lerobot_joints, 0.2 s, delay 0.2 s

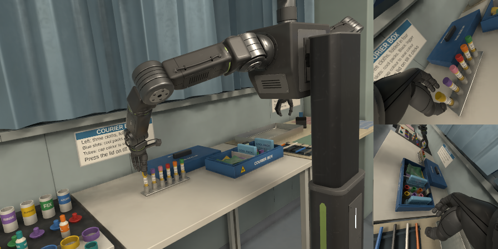R joints 31 110 -74 122 140 -21 -78, 302 -397 205, 0 1 -100, 70 72 0, 32, tips 13 17 105, 18 62 105, 4 62 105, -11 62 102, -23 63 92. L joints 62 73 -100 89 101 -17 -27, 476 385 100, 0 -1 -100, -87 49 0, 33, tips 13 -17 105, 18 -62 106, 3 -63 105, -11 -63 102, -23 -64 92. Torso joints 854. Base. Camera -464 921 473, 76 -63 -19, -65 -75 -10
{"right_j1.pos": 30.5, "right_j2.pos": 110.5, "right_j3.pos": -73.9, "right_j4.pos": 121.5, "right_j5.pos": 139.8, "right_j6.pos": -21.2, "right_j7.pos": -78.0, "right_grip.pos": 40, "right_thumb_x.pos": 12.7, "right_thumb_y.pos": 16.8, "right_thumb_z.pos": 104.5, "right_index_x.pos": 17.7, "right_index_y.pos": 61.6, "right_index_z.pos": 105.2, "right_middle_x.pos": 3.5, "right_middle_y.pos": 61.6, "right_middle_z.pos": 105.3, "right_ring_x.pos": -10.8, "right_ring_y.pos": 62.2, "right_ring_z.pos": 102.4, "right_little_x.pos": -23.4, "right_little_y.pos": 63.2, "right_little_z.pos": 91.6, "left_j1.pos": 62.2, "left_j2.pos": 73.3, "left_j3.pos": -100.4, "left_j4.pos": 89.4, "left_j5.pos": 101.5, "left_j6.pos": -17.4, "left_j7.pos": -27.3, "left_grip.pos": 41, "left_thumb_x.pos": 12.5, "left_thumb_y.pos": -16.6, "left_thumb_z.pos": 104.7, "left_index_x.pos": 18.1, "left_index_y.pos": -62.1, "left_index_z.pos": 105.6, "left_middle_x.pos": 3.5, "left_middle_y.pos": -62.6, "left_middle_z.pos": 105.3, "left_ring_x.pos": -10.8, "left_ring_y.pos": -62.7, "left_ring_z.pos": 101.9, "left_little_x.pos": -23.0, "left_little_y.pos": -64.4, "left_little_z.pos": 91.6, "t1.pos": 853.6, "forward.pos": 0.0, "left.pos": 0.0, "turn_left.pos": 0.0}

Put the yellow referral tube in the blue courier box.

{"right_j1.pos": 30.5, "right_j2.pos": 110.5, "right_j3.pos": -73.9, "right_j4.pos": 121.5, "right_j5.pos": 139.8, "right_j6.pos": -21.2, "right_j7.pos": -78.1, "right_grip.pos": 40, "right_thumb_x.pos": 12.6, "right_thumb_y.pos": 17.1, "right_thumb_z.pos": 104.5, "right_index_x.pos": 17.7, "right_index_y.pos": 61.8, "right_index_z.pos": 105.2, "right_middle_x.pos": 3.6, "right_middle_y.pos": 61.5, "right_middle_z.pos": 105.4, "right_ring_x.pos": -10.8, "right_ring_y.pos": 62.2, "right_ring_z.pos": 102.4, "right_little_x.pos": -23.4, "right_little_y.pos": 63.3, "right_little_z.pos": 91.6, "left_j1.pos": 61.3, "left_j2.pos": 72.6, "left_j3.pos": -100.3, "left_j4.pos": 88.3, "left_j5.pos": 102.3, "left_j6.pos": -16.6, "left_j7.pos": -28.4, "left_grip.pos": 41, "left_thumb_x.pos": 12.7, "left_thumb_y.pos": -17.2, "left_thumb_z.pos": 104.7, "left_index_x.pos": 18.1, "left_index_y.pos": -61.4, "left_index_z.pos": 105.6, "left_middle_x.pos": 3.6, "left_middle_y.pos": -62.1, "left_middle_z.pos": 105.2, "left_ring_x.pos": -10.7, "left_ring_y.pos": -62.2, "left_ring_z.pos": 101.9, "left_little_x.pos": -23.1, "left_little_y.pos": -63.7, "left_little_z.pos": 91.6, "t1.pos": 853.7, "forward.pos": 0.0, "left.pos": 0.0, "turn_left.pos": 0.0}
